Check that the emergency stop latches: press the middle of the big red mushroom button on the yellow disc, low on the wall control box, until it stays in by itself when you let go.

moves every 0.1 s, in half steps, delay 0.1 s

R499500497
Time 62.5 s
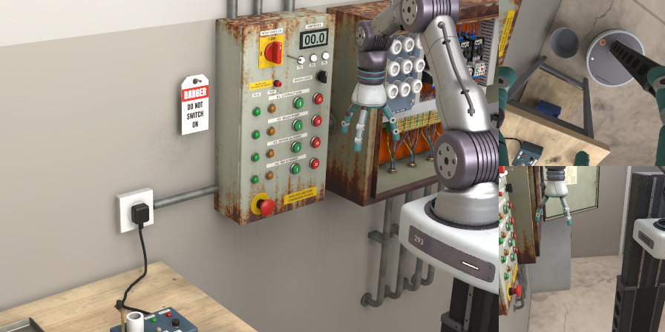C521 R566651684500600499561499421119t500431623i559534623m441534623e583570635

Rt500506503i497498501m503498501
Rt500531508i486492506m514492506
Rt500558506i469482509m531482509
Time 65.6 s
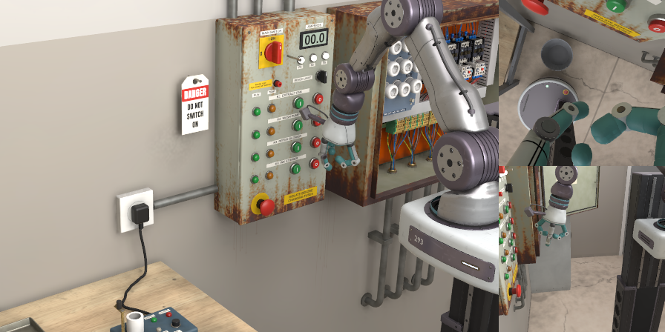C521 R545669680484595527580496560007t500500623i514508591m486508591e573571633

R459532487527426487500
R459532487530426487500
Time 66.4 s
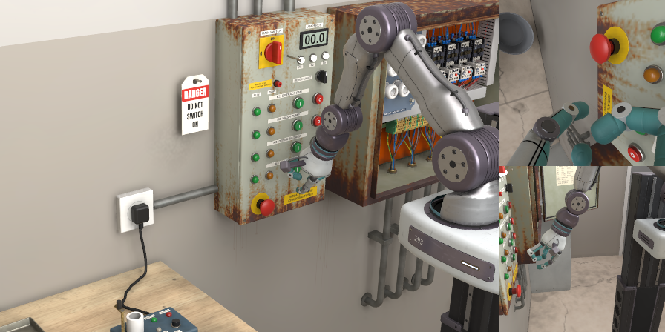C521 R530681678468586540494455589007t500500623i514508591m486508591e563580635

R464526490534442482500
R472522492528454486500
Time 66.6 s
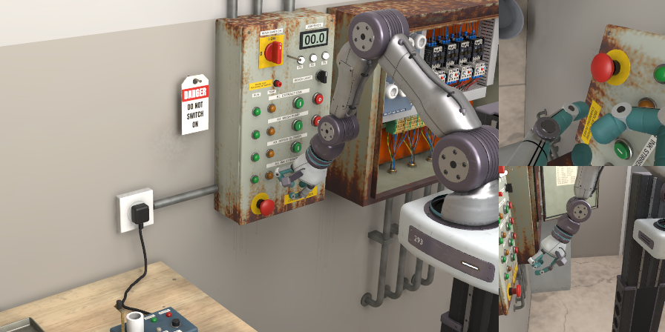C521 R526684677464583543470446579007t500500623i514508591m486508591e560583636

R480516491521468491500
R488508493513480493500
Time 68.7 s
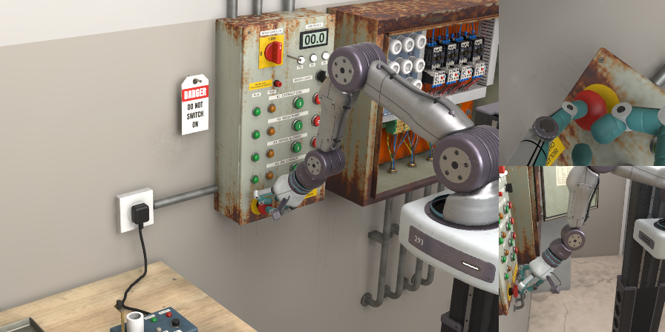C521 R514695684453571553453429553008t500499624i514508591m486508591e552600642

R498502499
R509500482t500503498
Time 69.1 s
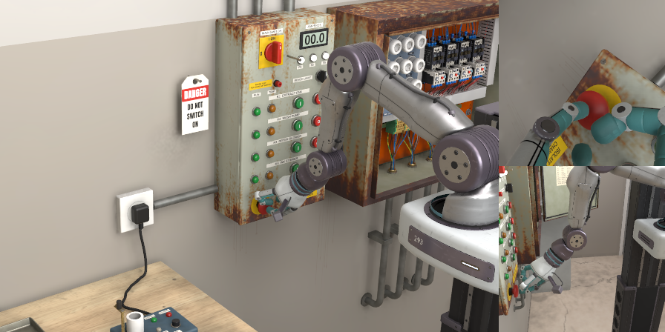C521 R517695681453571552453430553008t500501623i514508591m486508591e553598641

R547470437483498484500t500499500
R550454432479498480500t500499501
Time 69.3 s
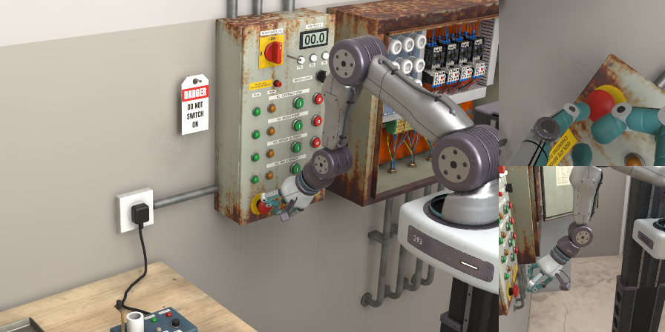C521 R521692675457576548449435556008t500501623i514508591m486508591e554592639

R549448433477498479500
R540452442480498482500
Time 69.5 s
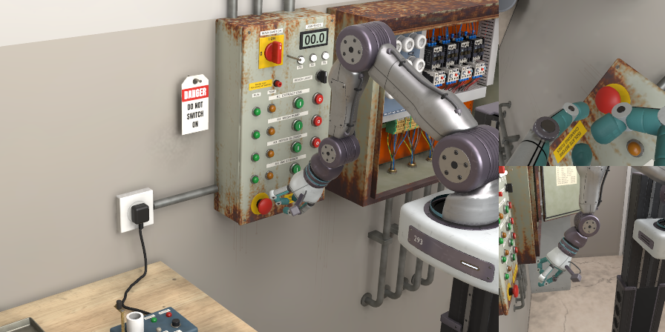C521 R525689670460581543445441560008t500500623i514508591m486508591e556588637

R531462455484500487500
R516478474490500493500
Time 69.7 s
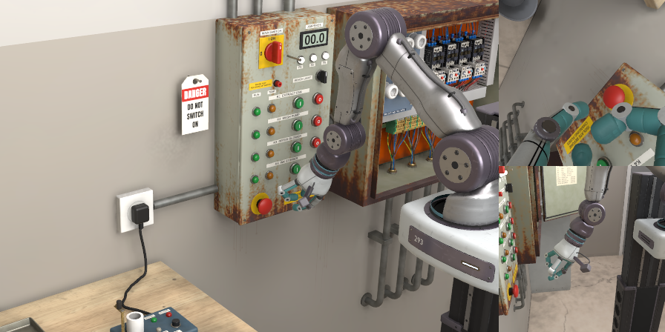C521 R529684665465586538442448563008t500500624i514508591m486508591e559581633

hold
hold
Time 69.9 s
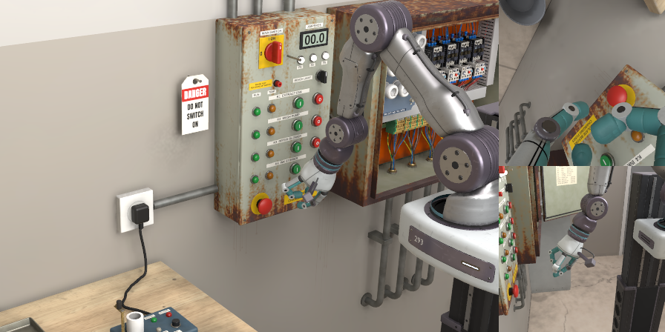C521 R531682662467587535441451564008t500500624i514508591m486508591e561577631

hold
hold
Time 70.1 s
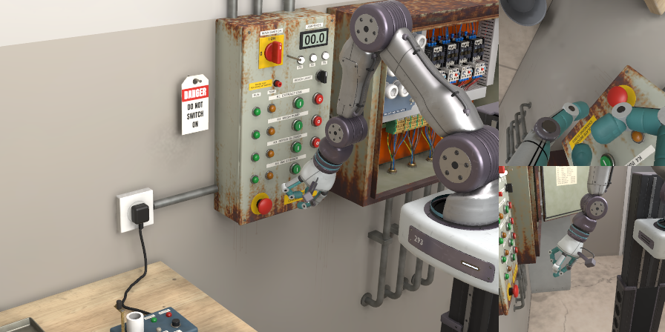C521 R531682663467588535441452564008t500500624i514508591m486508591e561577631

hold
R499500497
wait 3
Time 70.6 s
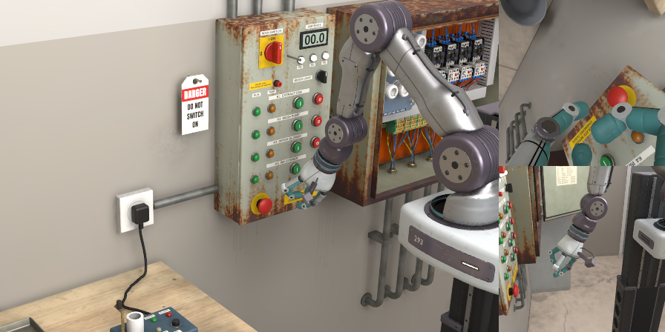C521 R531683662467588535441452564008t500500624i514508591m486508591e561577631

Rt500495501i501501504m499501504
Rt500477506i508505519m492505519
Rt500453505i526515531m474515531
Rt500445501i539522528m461522528
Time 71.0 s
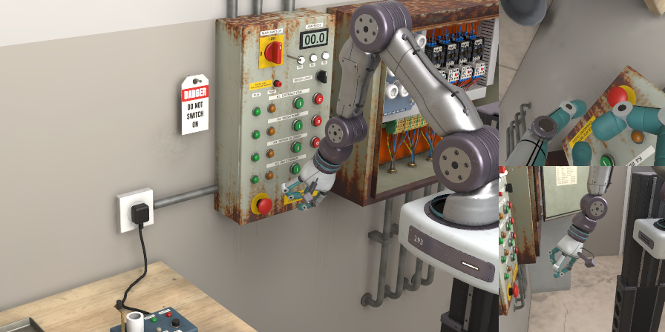C521 R531683662467588535441452564014t500494626i515509597m485509597e560577631

Rt500454495i535520515m465520515
Rt500472493i523513502m477513502
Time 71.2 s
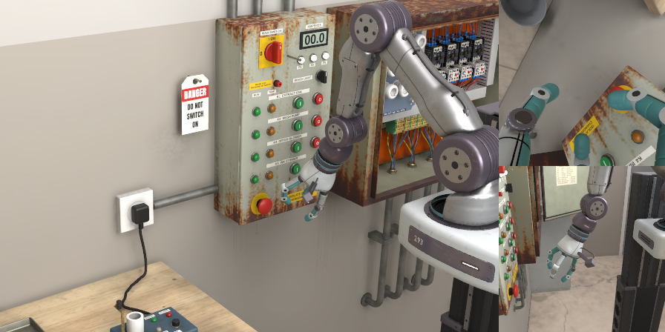C521 R531683662467588535441452564085t500451629i542525624m458525624e561577631

Ri511506498m489506498
hold
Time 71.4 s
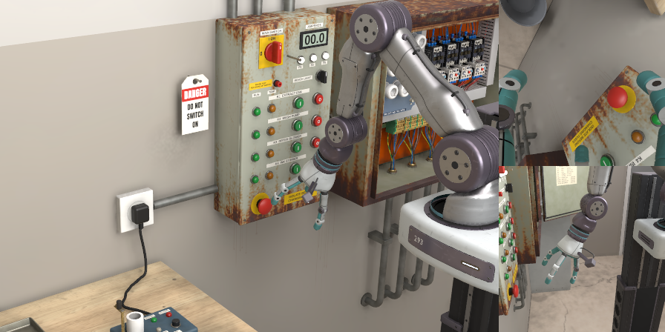C521 R531683662467588535441452564116t500434625i555532624m445532624e561577631

hold
hold
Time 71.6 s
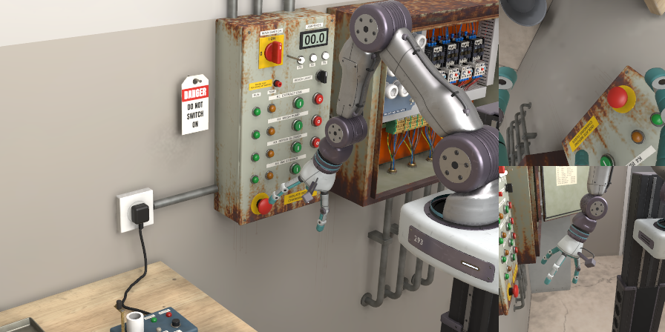C521 R531683662467588535441452564119t500432623i558533623m442533623e561577631

hold
hold
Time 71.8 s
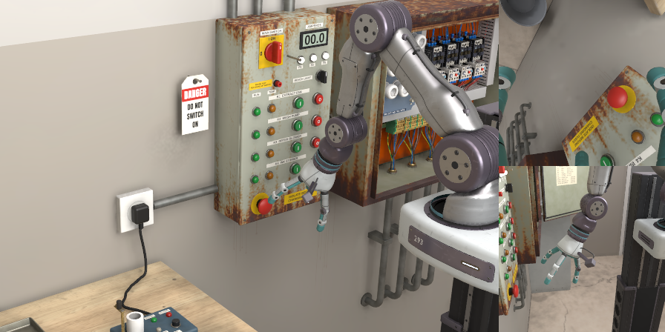C521 R531683662467588535441452564119t500431623i559534623m441534623e561577631

hold
hold
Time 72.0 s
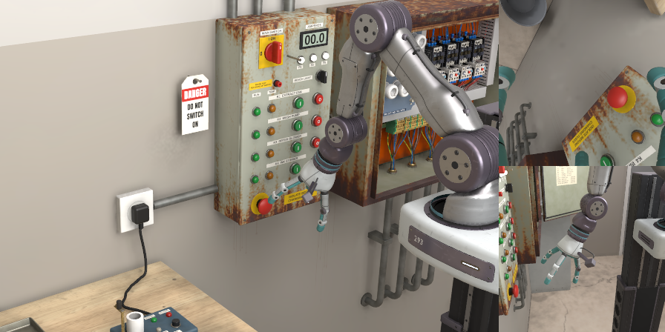C521 R531683662467588535441452564119t500431623i559534623m441534623e561577631

hold
hold
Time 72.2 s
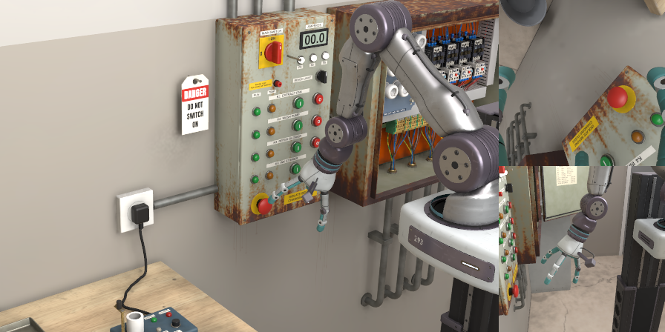C521 R531683662467588535441452564119t500431623i559534623m441534623e561577631

done
